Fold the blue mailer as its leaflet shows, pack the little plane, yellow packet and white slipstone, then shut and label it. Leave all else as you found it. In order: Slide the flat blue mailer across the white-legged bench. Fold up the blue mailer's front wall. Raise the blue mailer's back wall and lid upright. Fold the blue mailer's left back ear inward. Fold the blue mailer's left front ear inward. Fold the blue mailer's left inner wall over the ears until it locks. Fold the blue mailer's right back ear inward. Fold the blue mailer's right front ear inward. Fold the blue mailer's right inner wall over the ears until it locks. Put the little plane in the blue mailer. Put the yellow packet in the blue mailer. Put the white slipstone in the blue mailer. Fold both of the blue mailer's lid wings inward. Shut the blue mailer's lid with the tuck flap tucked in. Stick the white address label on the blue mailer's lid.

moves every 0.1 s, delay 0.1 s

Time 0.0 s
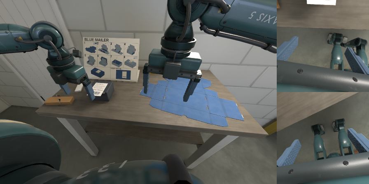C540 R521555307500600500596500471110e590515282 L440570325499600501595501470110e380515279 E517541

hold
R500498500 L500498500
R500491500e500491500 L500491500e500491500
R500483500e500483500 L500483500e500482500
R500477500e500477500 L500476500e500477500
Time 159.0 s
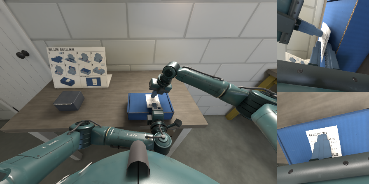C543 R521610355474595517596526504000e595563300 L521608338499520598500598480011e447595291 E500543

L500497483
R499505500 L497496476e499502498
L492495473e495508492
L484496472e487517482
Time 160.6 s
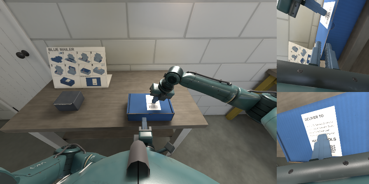C543 R522610343474595517597526504000e601563296 L507606313500521598500598479011e435608273 E500543

R500498475
R501508481
R500514491
R500511498
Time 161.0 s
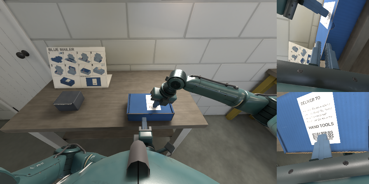C543 R522610335474595517596526503000e604563294 L507605313500520598500598480011e435608273 E500543

hold
hold
R503486499499500500540 L500500501500500500533
R508469498499500500540
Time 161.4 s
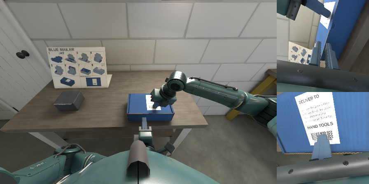C543 R522610335474595517596526504000e604564293 L507605313500520598500598480011e435608273 E500543

R523465496500500500540 L500500500
R538473492500500500537
R548479491e534482470
R550481490
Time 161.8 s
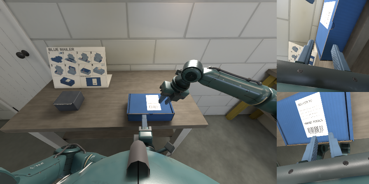C543 R534598333474595517596526503030e612558289 L507605313500520598500598480044e434608273 E500543

R550482490
R546484491
R529490494
hold
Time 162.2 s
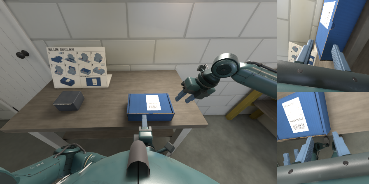C543 R554590329473595517596526503044e625552274 L507605313500520598500598480044e434608273 E500543

R500500500
hold
hold
hold
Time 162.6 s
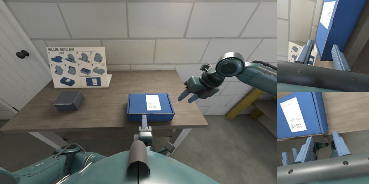C543 R555590328473595516596526503044e626551272 L507605313500520598500598480044e434608273 E500543

hold
hold
hold
hold
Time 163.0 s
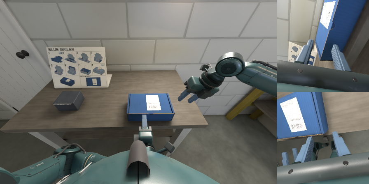C543 R555590328474595516596526503044e626551272 L507605313500520598500598480044e435608273 E500543

hold
hold
hold
hold
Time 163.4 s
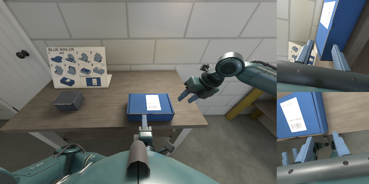C543 R555590328474595516596526503044e626551272 L507605313500520598500598480044e435608273 E500543

done
